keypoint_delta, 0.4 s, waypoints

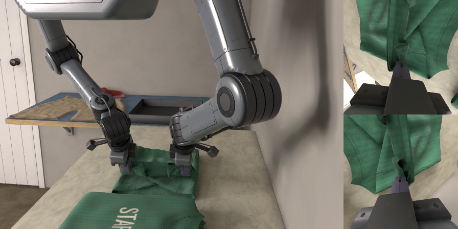R 48 478 1024, 7 85 53, 14 -53 84, 4. L -147 479 1045, 7 85 53, -13 53 -84, 4. Base. Camera 546, 0 27 96, 100 0 0

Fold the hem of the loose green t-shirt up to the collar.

R499516483501493509500497501 L497515482502494511501498503 B500500500
